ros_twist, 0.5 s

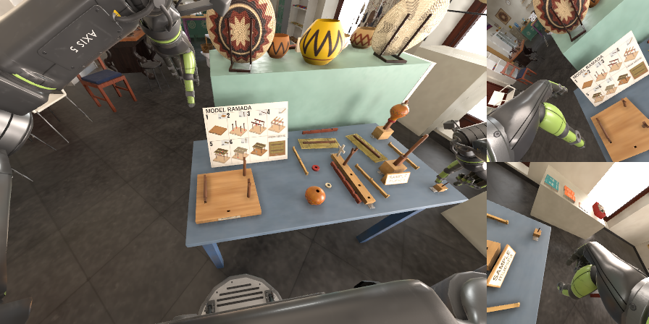R 330 -780 949, 0 0 -100, -34 -94 0, 24, tips 15 19 124, 15 74 125, 7 43 74, -10 41 66, -22 39 60. L 533 57 1235, 0 0 -100, -100 0 0, 96, tips 15 12 123, 21 -106 124, 4 -106 125, -13 -107 122, -28 -104 102. Base. Head -8 48. Camera 101 -15 1422, 66 -9 -74, -14 -99 0

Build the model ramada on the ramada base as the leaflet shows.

right_twist: {linear: {x: -0.001, y: -0.001, z: -0.001}, angular: {x: 0.00, y: 0.00, z: 0.00}}
right_gripper: {position: 0.024}
right_thumb: {thumb_x: 0.000, thumb_y: 0.000, thumb_z: 0.000}
right_index: {index_x: 0.000, index_y: 0.000, index_z: 0.000}
right_middle: {middle_x: 0.000, middle_y: 0.000, middle_z: 0.000}
right_ring: {ring_x: 0.000, ring_y: 0.000, ring_z: 0.000}
right_little: {little_x: 0.000, little_y: 0.000, little_z: 0.000}
left_twist: {linear: {x: -0.001, y: -0.002, z: 0.000}, angular: {x: 0.00, y: 0.00, z: 0.00}}
left_gripper: {position: 0.096}
left_thumb: {thumb_x: 0.000, thumb_y: 0.000, thumb_z: 0.000}
left_index: {index_x: 0.000, index_y: 0.000, index_z: 0.000}
left_middle: {middle_x: 0.000, middle_y: 0.000, middle_z: 0.000}
left_ring: {ring_x: 0.000, ring_y: 0.000, ring_z: 0.000}
left_little: {little_x: 0.000, little_y: 0.000, little_z: 0.000}
cmd_vel: {linear: {x: 0.000, y: 0.003}, angular: {z: 0.140}}
head: {pan: 0.00, tilt: 0.00}
